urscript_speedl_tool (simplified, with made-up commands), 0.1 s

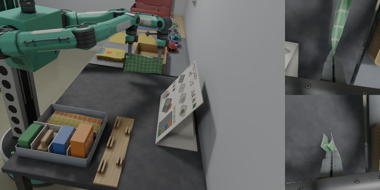R -24 532 1322, 1 100 0, 13 0 99, 2. L 162 532 1295, 1 100 0, 13 0 99, 2. Base. Camera 1523, 6 53 84, 99 -11 0

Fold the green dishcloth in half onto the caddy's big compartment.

right: speedl(in_tool([0.000, 0.000, 0.000, 0.00, 0.00, 0.00]), a=5)
right: rq_move(255)
left: speedl(in_tool([0.000, 0.000, 0.000, 0.00, 0.00, 0.00]), a=5)
left: rq_move(255)
set_base([0.000, 0.000, 0.00])
